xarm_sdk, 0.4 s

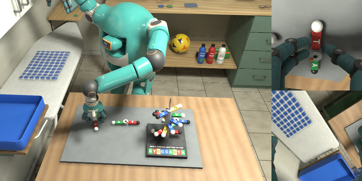R 313 -201 459, 0 0 -100, 0 100 0, 126, tips 0 -75 146, 12 74 147, -12 74 147. L 544 190 56, -12 -11 -99, 68 -74 0, 24, tips 0 21 146, 12 -20 147, -12 -20 147. Base. Camera 1139 822 949, -64 -43 -64, -56 83 0
right.set_servo_cartesian([312.8, -201.0, 458.9, 180.0, 0.1, -180.0])
right.set_gripper_position(850)
right.move_thumb(0.0, -74.9, 145.6)
right.move_index(11.5, 73.6, 146.7)
right.move_middle(-11.5, 73.6, 146.7)
left.set_servo_cartesian([544.1, 190.3, 56.1, 179.8, 9.6, 42.7])
left.set_gripper_position(162)
left.move_thumb(0.0, 21.4, 145.6)
left.move_index(11.5, -20.0, 146.7)
left.move_middle(-11.5, -19.6, 146.6)
base.move(0.0, 0.0, 0.0)

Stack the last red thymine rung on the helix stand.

right.set_servo_cartesian([312.9, -200.9, 459.0, 180.0, 0.1, -180.0])
left.set_servo_cartesian([544.1, 190.5, 32.2, 179.8, 9.6, 42.7])
left.set_gripper_position(164)
left.move_thumb(0.0, 21.8, 145.6)
left.move_index(11.5, -19.8, 146.6)
left.move_middle(-11.5, -19.7, 146.6)
